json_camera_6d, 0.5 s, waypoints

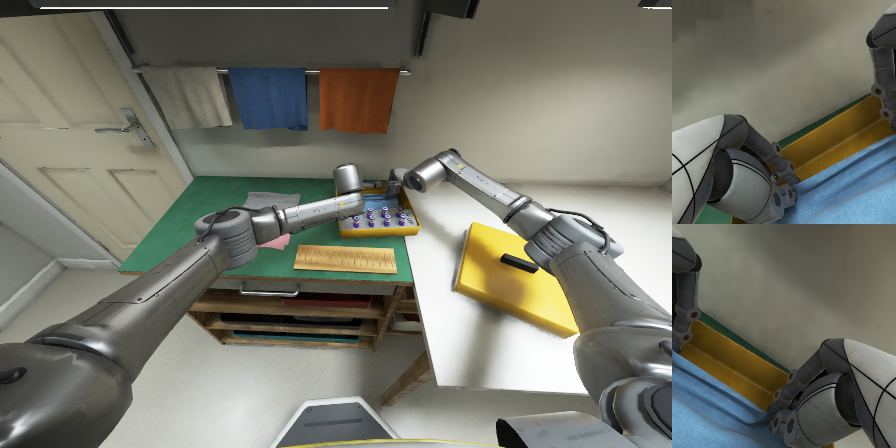R 207 -117 858, -12 54 84, -5 -84 53, 0, tips 18 47 133, 25 59 136, 6 58 135, -11 53 131. L 59 -111 852, 9 53 85, 7 84 -53, 0, tips 19 -52 131, 27 -62 136, 5 -57 134, -11 -54 132. Base. Head -4 45. Camera 565, 0 -70 -72
{"right": {"position": [0.207, -0.117, 0.858], "rotation": [-0.992, -0.023, -0.124, -0.047, -0.844, 0.534], "gripper": 0.000, "thumb": [0.018, 0.047, 0.133], "index": [0.025, 0.059, 0.136], "middle": [0.006, 0.058, 0.135], "ring": [-0.011, 0.053, 0.131]}, "left": {"position": [0.059, -0.111, 0.852], "rotation": [0.993, -0.110, -0.034, 0.075, 0.843, -0.533], "gripper": 0.000, "thumb": [0.019, -0.052, 0.131], "index": [0.027, -0.062, 0.136], "middle": [0.005, -0.057, 0.134], "ring": [-0.011, -0.054, 0.132]}, "base": [0.000, 0.000, 0.000], "head": [-0.064, 0.792]}

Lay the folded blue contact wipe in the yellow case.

{"right": {"position": [0.207, -0.118, 0.863], "rotation": [-0.992, -0.023, -0.123, -0.047, -0.844, 0.534], "gripper": 0.000, "thumb": [0.017, 0.041, 0.134], "index": [0.025, 0.061, 0.135], "middle": [0.007, 0.061, 0.135], "ring": [-0.011, 0.061, 0.131]}, "left": {"position": [0.059, -0.112, 0.857], "rotation": [0.993, -0.110, -0.035, 0.075, 0.843, -0.532], "gripper": 0.000, "thumb": [0.017, -0.043, 0.133], "index": [0.024, -0.060, 0.135], "middle": [0.007, -0.062, 0.134], "ring": [-0.011, -0.062, 0.132]}, "base": [0.000, 0.000, 0.000], "head": [-0.064, 0.792]}
